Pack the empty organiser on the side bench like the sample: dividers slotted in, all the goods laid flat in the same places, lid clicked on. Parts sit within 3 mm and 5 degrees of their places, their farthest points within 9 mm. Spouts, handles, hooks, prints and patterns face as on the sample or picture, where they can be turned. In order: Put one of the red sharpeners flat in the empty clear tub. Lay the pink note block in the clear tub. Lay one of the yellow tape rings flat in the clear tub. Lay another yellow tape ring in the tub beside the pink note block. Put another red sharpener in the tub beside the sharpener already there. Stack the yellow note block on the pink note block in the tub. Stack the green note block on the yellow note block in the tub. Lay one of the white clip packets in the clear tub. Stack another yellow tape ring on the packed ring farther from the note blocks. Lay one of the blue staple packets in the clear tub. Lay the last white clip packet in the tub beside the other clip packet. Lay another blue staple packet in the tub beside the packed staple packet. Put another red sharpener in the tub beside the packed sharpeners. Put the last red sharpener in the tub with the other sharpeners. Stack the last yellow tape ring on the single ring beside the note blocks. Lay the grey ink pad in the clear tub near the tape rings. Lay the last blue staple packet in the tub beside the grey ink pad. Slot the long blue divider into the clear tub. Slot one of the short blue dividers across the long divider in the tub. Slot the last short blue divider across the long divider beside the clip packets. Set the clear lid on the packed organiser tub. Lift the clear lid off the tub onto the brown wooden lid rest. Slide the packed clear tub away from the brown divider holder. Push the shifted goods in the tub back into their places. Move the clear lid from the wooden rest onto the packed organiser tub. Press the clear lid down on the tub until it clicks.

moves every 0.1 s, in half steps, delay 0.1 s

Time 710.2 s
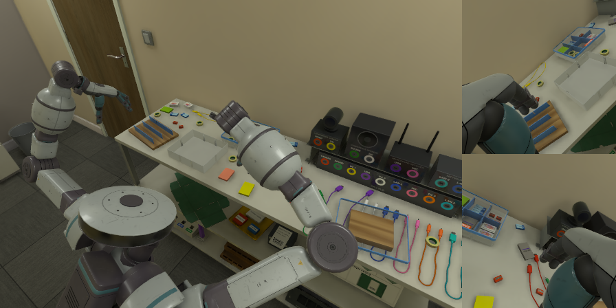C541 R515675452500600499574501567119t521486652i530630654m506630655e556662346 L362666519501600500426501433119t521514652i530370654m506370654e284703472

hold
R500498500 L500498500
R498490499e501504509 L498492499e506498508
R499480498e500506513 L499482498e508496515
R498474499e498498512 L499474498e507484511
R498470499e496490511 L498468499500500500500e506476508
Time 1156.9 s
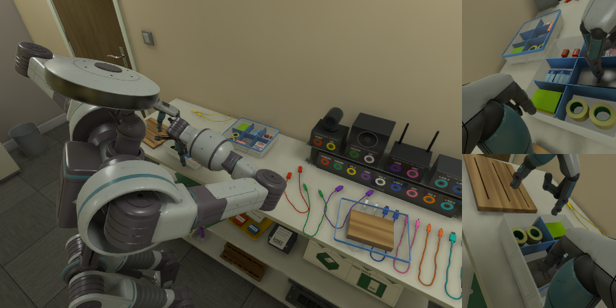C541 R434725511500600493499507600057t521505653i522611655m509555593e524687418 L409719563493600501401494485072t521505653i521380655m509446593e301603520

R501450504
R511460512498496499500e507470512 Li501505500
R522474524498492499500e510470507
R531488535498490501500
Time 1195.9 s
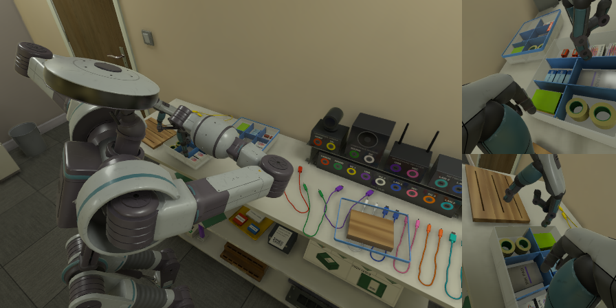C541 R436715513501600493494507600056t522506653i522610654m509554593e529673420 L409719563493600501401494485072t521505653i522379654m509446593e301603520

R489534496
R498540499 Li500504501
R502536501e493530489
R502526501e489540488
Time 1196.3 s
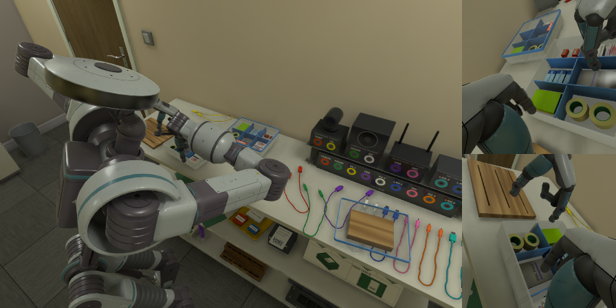C541 R434722512501600493496507600056t522506653i522610654m509554593e527677420 L409719563493600501401493485072t521505653i521379654m509446593e301603520

R499518502e486542490
R499510502e490530493 Li501504501
hold
hold
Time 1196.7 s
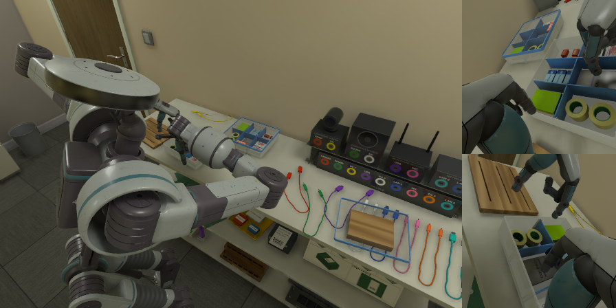C541 R434725512500600493496507600056t522506653i522610654m509554593e525685418 L409719563493600501401493485072t521505653i521379654m509446593e301603520

hold
R499504502
hold
R500506500
R500510500 Li501504502
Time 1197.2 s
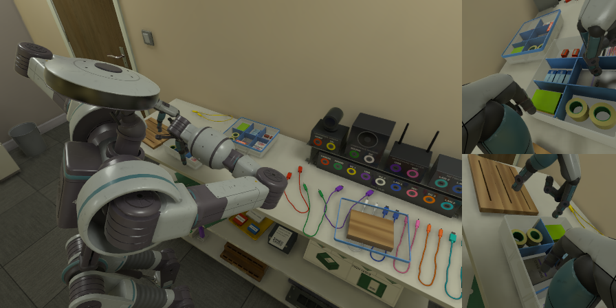C541 R434725512500600493496507600056t522506653i522610654m509554593e525685418 L409719563493600501401493485072t521505653i521379654m509446593e301603520

R501512502
R501510502
R499508502 Li501504501
R500506500
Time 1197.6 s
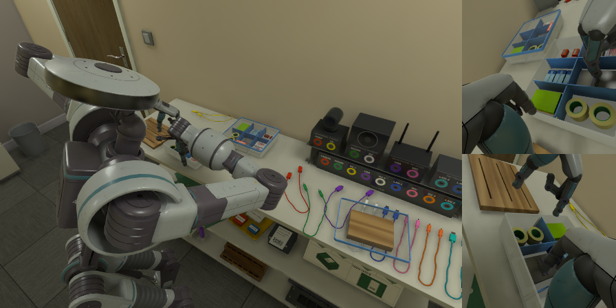C541 R434727512500600493496507600056t522506653i522610654m509554593e525686417 L409719563493600500401493485072t521505653i521380655m509446593e301603520

hold
Li501503500
R499504502
Li501503500
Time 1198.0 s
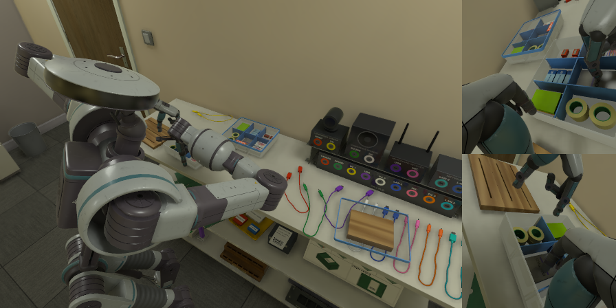C541 R434727512500600493496507600056t522506653i522611654m509554593e525687417 L409719563493600501401493485072t521505653i521380655m509446593e301603520

hold
hold
R500506500
hold
Ri500501501
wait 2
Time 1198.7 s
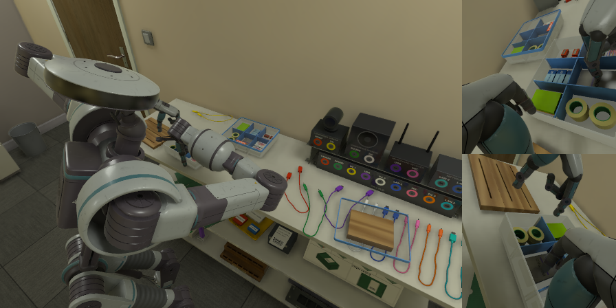C541 R434727512500600494496506600056t522506653i521610654m509554593e525687417 L409719563493600501401493485072t521505653i521379654m509446593e301603520

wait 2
R498508499 Li501504501
R498506499i500501499
R500504500
R500500500
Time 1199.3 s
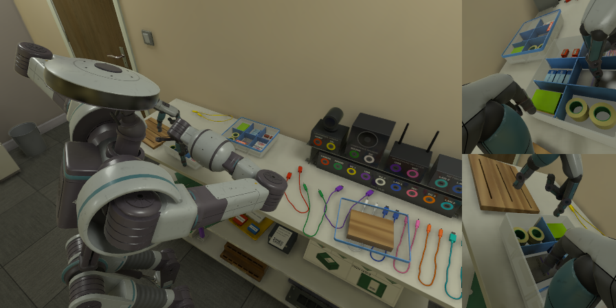C541 R434727511500600494496506600056t522506653i521611655m509554593e525687417 L409719563493600501401493485072t521505653i521379654m509446593e301603520

R500488500
R499474502
R499460502
R499456502e504472514
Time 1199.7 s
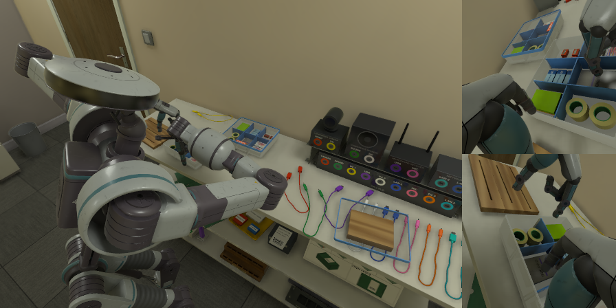C541 R434725511500600493496507600056t522506653i521611654m509554593e525686418 L409719563493600501401494485072t521505653i521379654m509446593e301603520

R499460502i500499500 Li500504501
R500468500
R500478500
R501486502
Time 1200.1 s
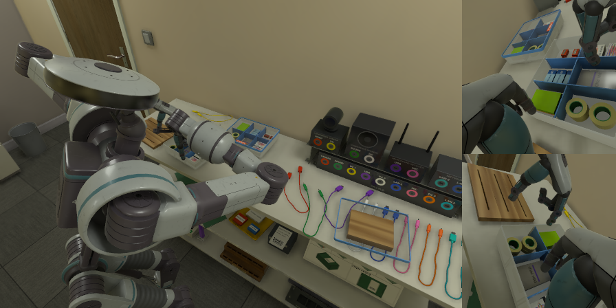C541 R434716511500600493496507600056t522506653i521611654m509554593e525681420 L409719563493600500401493485072t521505653i521379655m509446593e301603520

R501494502
hold
Li501504501
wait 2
R499506502
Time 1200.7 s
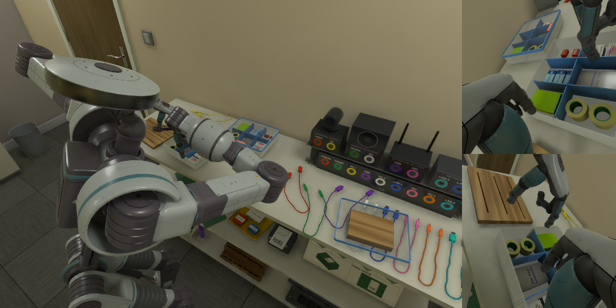C541 R434714511500600493496507600056t522506653i521610654m509554593e525680420 L409719563493600501401494485072t521505653i521379655m509446593e301603520

R501512502
R501522502
R501530502
R499538502
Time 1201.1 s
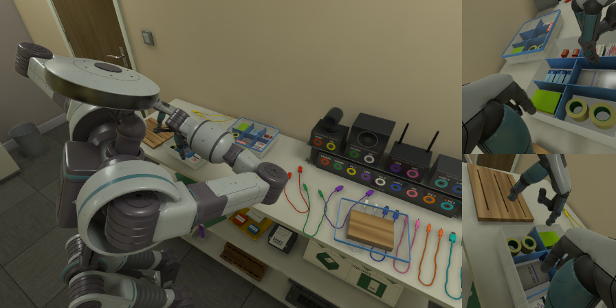C541 R434717511501600493496507600056t522506653i521610654m509554593e525681420 L409719563493600501401494485072t521505653i521379655m509446593e301603520

R499542502
R502538501e499512491 Li501504501
R502528501
R501518502
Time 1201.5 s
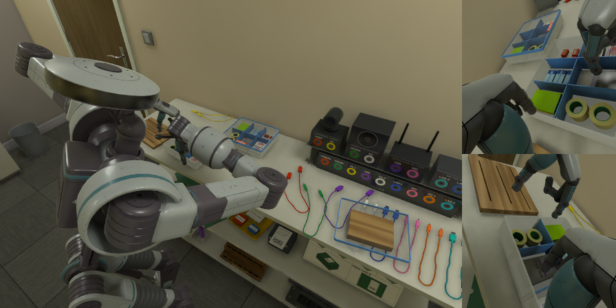C541 R434725511501600493496507600056t522506653i521610654m509554593e525685418 L409719563493600501401493485072t521505653i521379655m509446593e301603520

R499514502
R499510502
hold
R500506500
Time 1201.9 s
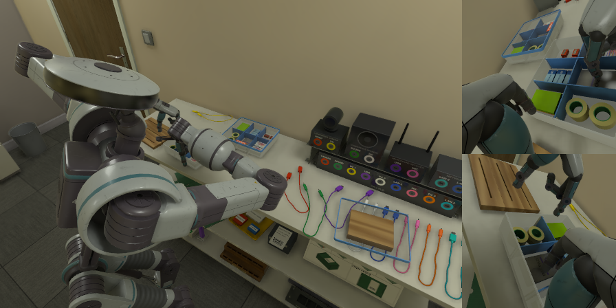C541 R434727512500600493496507600056t522506653i521610654m509554593e524686417 L409719563493600501401493485072t521505653i521379655m509446593e301603520

hold
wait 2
R500504500i501501501
R499504498
R499504496
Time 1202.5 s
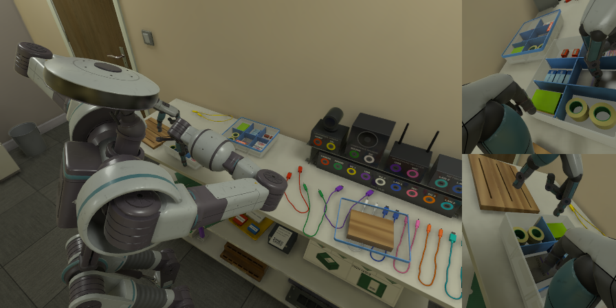C541 R434727512500600494496506600056t522506653i521610654m509554593e525687417 L409719563493600501401493485072t521505653i521379655m509446593e301603520

R499506498
R498506499
R498502499
R498498499i501498500
